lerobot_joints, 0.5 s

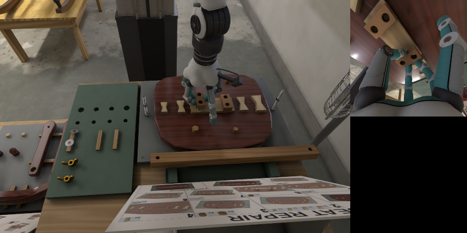R joints -22 47 111 -1 22 113, 501 175 934, 0 -1 -100, 0 -100 1, 26, tips 0 -22 147, 89 -29 145, 12 17 146, -12 17 146, -100 -32 140. Torso joints 867. Base. Camera 958 70 1435, -61 4 -79, 6 100 1
{"j1.pos": -21.7, "j2.pos": 47.2, "j3.pos": 110.7, "j4.pos": -0.8, "j5.pos": 22.3, "j6.pos": 112.6, "grip.pos": 17, "thumb_x.pos": 0.0, "thumb_y.pos": -22.3, "thumb_z.pos": 146.6, "index_x.pos": 89.0, "index_y.pos": -29.1, "index_z.pos": 144.7, "middle_x.pos": 12.3, "middle_y.pos": 16.7, "middle_z.pos": 146.4, "ring_x.pos": -12.0, "ring_y.pos": 16.5, "ring_z.pos": 146.3, "little_x.pos": -99.9, "little_y.pos": -32.2, "little_z.pos": 140.1, "t1.pos": 867.5, "forward.pos": 0.0, "left.pos": 0.0, "turn_left.pos": 0.0}

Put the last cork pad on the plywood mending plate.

{"j1.pos": -21.1, "j2.pos": 47.1, "j3.pos": 111.4, "j4.pos": 0.5, "j5.pos": 20.8, "j6.pos": 110.8, "grip.pos": 7, "thumb_x.pos": 0.0, "thumb_y.pos": -10.1, "thumb_z.pos": 140.5, "index_x.pos": 89.6, "index_y.pos": -29.3, "index_z.pos": 144.6, "middle_x.pos": 12.0, "middle_y.pos": 8.7, "middle_z.pos": 143.6, "ring_x.pos": -10.9, "ring_y.pos": 6.5, "ring_z.pos": 142.3, "little_x.pos": -100.4, "little_y.pos": -32.3, "little_z.pos": 139.9, "t1.pos": 867.5, "forward.pos": 0.0, "left.pos": 0.0, "turn_left.pos": 0.0}
